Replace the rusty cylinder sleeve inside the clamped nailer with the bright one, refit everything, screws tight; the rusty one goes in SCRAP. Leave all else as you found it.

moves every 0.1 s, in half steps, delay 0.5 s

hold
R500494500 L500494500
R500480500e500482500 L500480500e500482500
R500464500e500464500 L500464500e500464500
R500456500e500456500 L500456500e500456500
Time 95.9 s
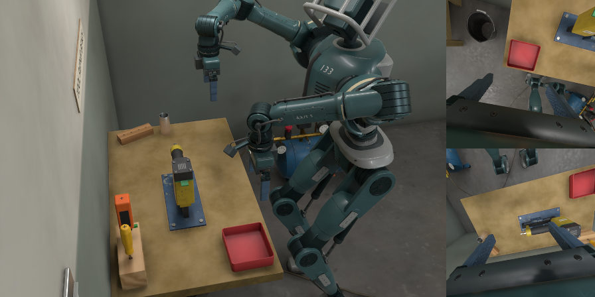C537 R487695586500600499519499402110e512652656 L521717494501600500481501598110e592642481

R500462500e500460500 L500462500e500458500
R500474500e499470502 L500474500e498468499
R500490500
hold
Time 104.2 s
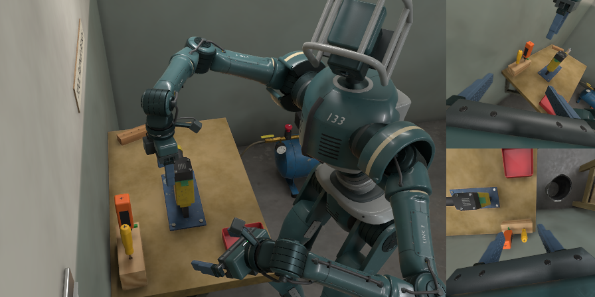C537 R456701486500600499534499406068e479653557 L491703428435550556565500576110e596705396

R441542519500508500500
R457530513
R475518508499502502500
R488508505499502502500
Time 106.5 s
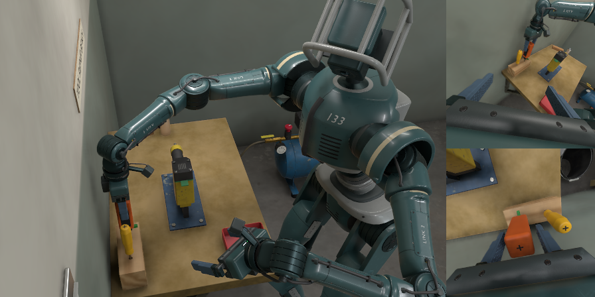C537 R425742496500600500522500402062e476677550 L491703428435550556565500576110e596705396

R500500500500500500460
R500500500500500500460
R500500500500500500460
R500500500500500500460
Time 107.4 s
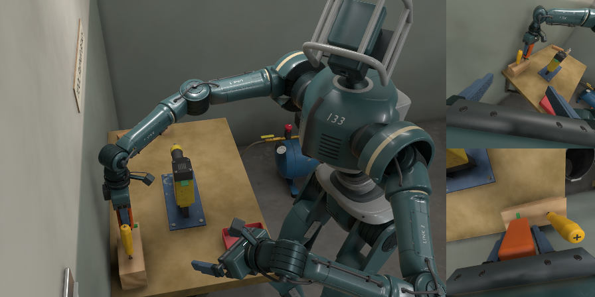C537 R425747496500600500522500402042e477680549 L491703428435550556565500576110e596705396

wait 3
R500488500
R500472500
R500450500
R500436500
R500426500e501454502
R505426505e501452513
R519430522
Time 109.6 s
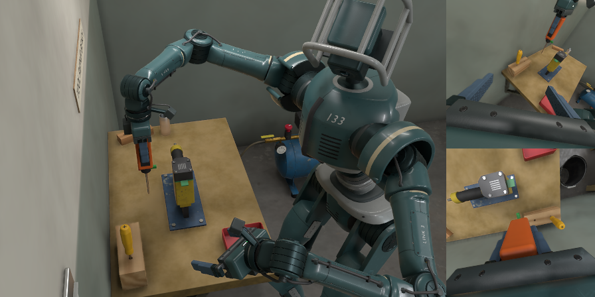C537 R444702518499600500521500402042e479653586 L490703428435550556565500576110e596705396

R520492524
R509500511
hold
hold
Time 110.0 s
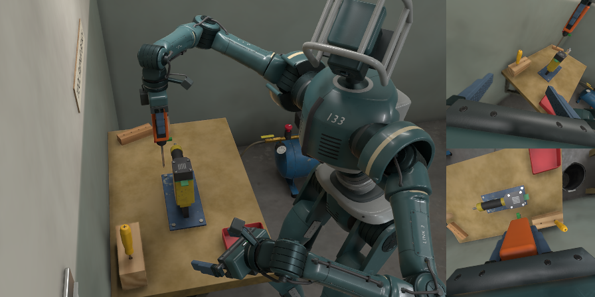C537 R455689531499600500520500402042e485649600 L491703428435550556565500576110e596705396

R500498500
hold
hold
hold
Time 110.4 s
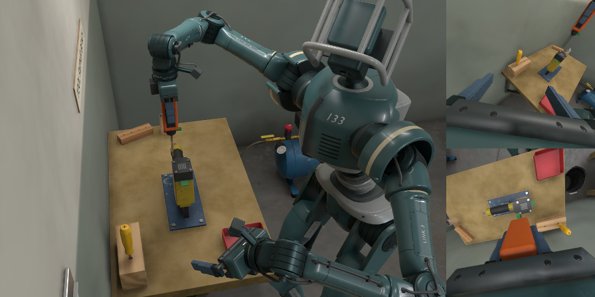C537 R459687535500600500519500402042e486650603 L490703428435550556565500576110e596705396

R501510502
R501520502
R501526502
R501526502
R501524502
R502520501
hold
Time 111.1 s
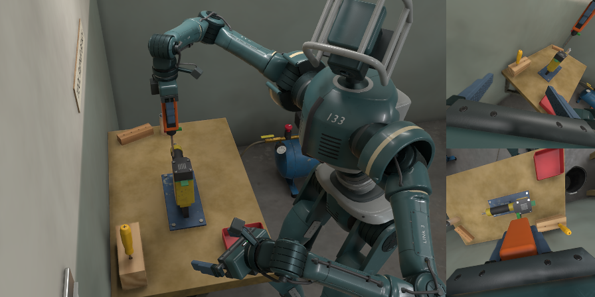C537 R459689536500600500519500402042e486651604 L491703428435550556565500576110e596705396

R500518500
hold
hold
hold
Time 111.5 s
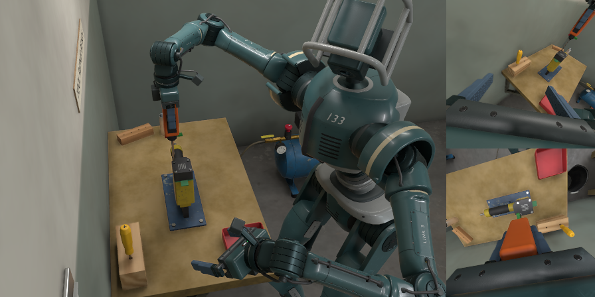C537 R459693536499600500519500402042e486652605 L491703428434550556565500576110e596705396

hold
hold
hold
R500522500
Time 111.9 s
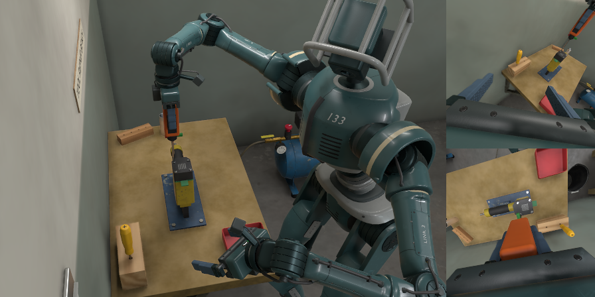C537 R460693536499600500519500402042e486652605 L491703428434550556565500576110e596705396

hold
hold
R498524501
hold
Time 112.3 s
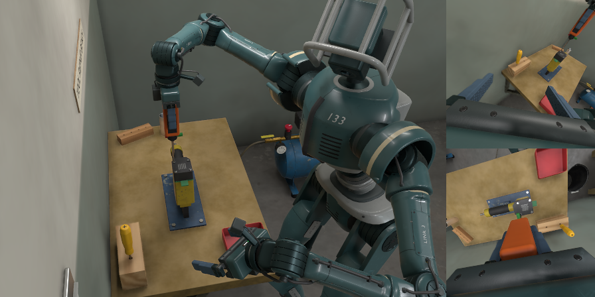C537 R460693536499600500519500402042e486652605 L491703428434550556565500576110e596705396

hold
hold
hold
hold
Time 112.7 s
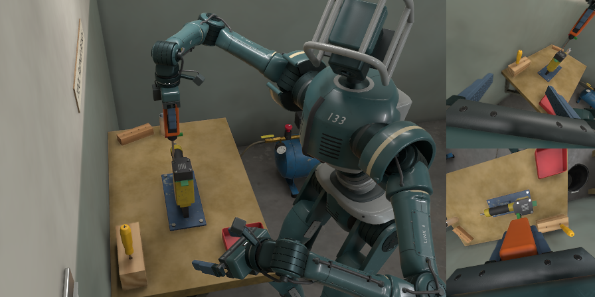C537 R460692536498600500519500402042e486652605 L491703428434550556565500576110e596705396

R500524500
hold
hold
hold
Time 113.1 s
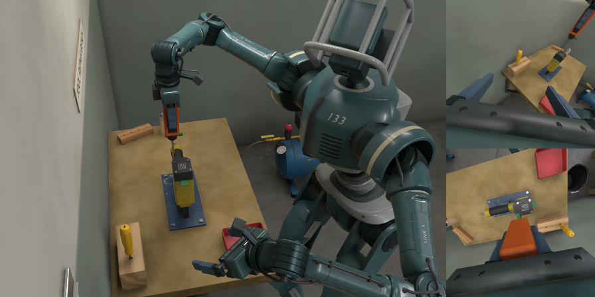C537 R460692536499600500519500402042e486652605 L491703428434550556565500576110e596705396

hold
hold
R498526501
hold
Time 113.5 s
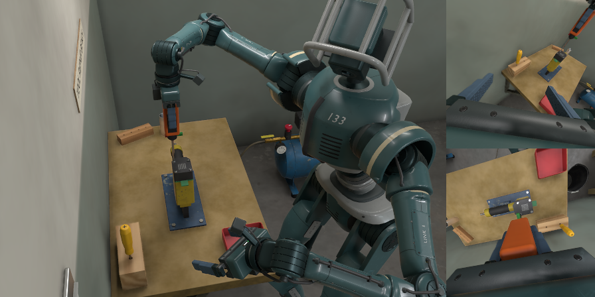C537 R460692536498600500519500402042e486652604 L491703428434550556565500576110e596705396

hold
hold
hold
hold
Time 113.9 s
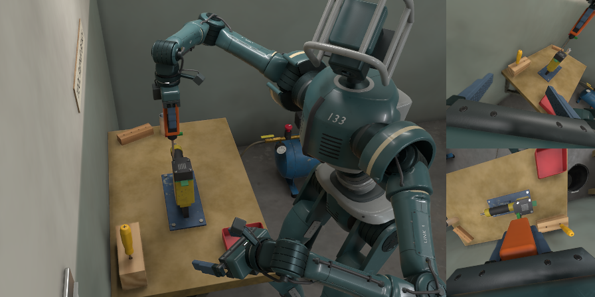C537 R460692536498600500519500402042e486652604 L491703428434550556565500576110e596705396

hold
hold
hold
R499514502
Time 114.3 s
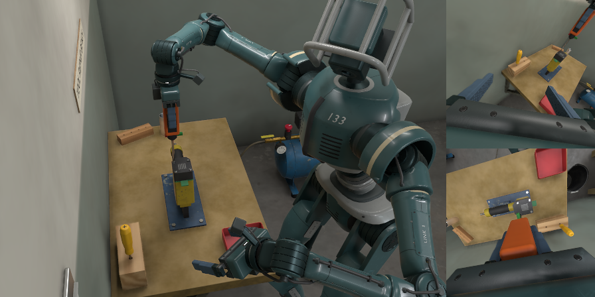C537 R460692536499600500519500402042e486652604 L491703428434550556565500576110e596705396

R499502502
R506488502
R518478503
R538478506e511486511
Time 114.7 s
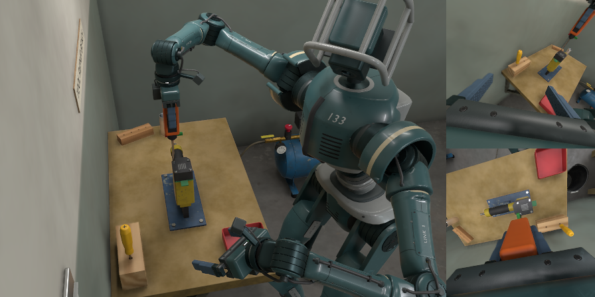C537 R460692536499600500519500402042e486652604 L491703428434550556565500576110e596705396

R547492509
R539506509
R526516505
R512520501
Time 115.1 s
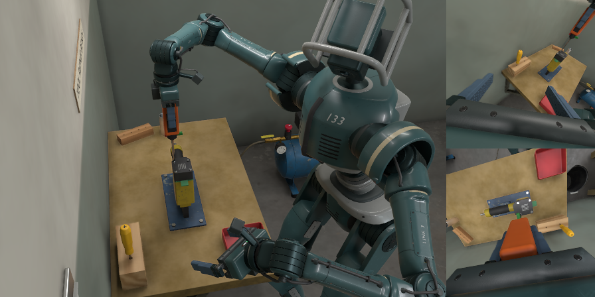C537 R460691536499600500519500402042e486652605 L490703428435551556565500576110e596705396

R504524501
R500522500
R500522500
hold
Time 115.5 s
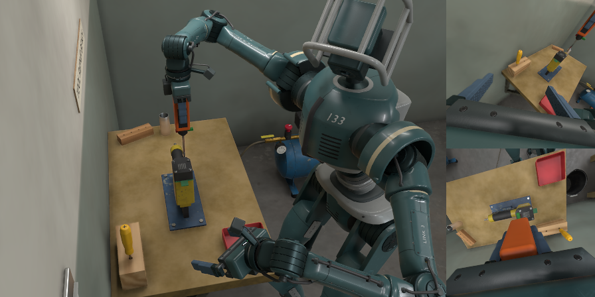C537 R469690538500600500519500402042e488651608 L491703428435550556565500576110e596705396

hold
hold
hold
hold
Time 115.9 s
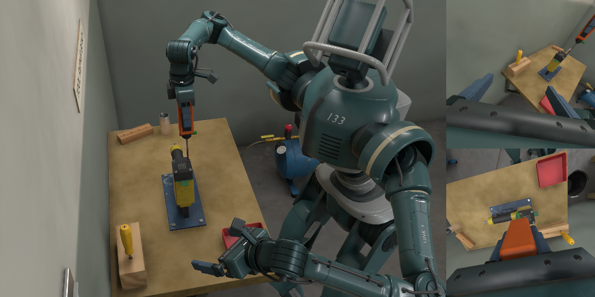C537 R470693538500600500519500402042e488652609 L491703428434550556565500576110e596705396

hold
hold
hold
hold
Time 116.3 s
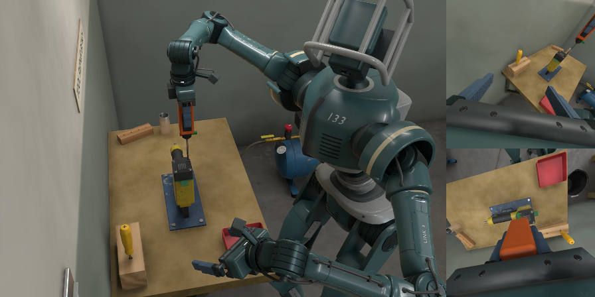C537 R470693538500600500519500402042e488652609 L491703428434550556565500576110e596705396

hold
R496524499
hold
hold
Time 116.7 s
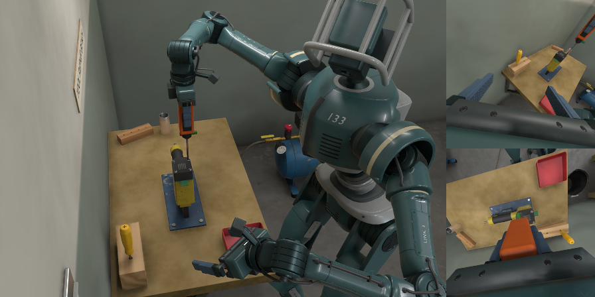C537 R470692538499600500519500402042e488652609 L491703428434550556565500576110e596705396

R496524501
hold
hold
hold
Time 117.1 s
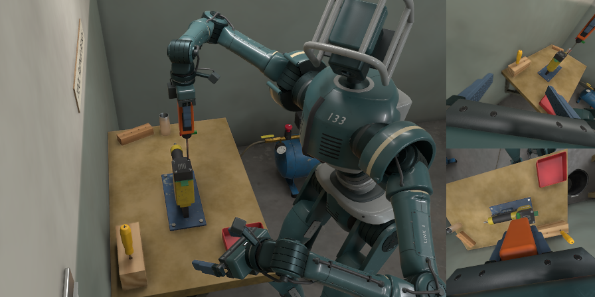C537 R470692538499600500519500402042e488652609 L491703428434550556565500576110e596705396

hold
hold
hold
hold
